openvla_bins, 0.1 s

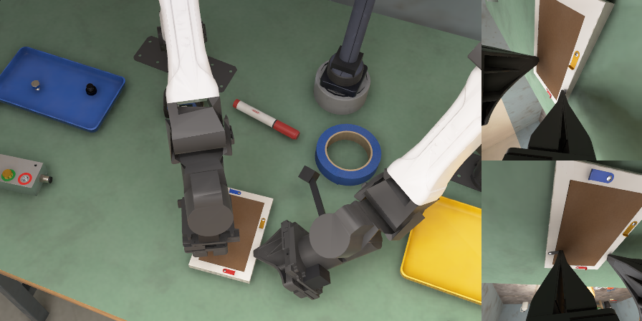R -49 120 951, 3 77 64, 100 -8 5, 0. L 30 144 942, -78 42 46, 62 52 58, 0. Camera 905, -1 -51 -86

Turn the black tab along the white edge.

127 127 129 127 116 107 0 128 128 128 128 128 128 0
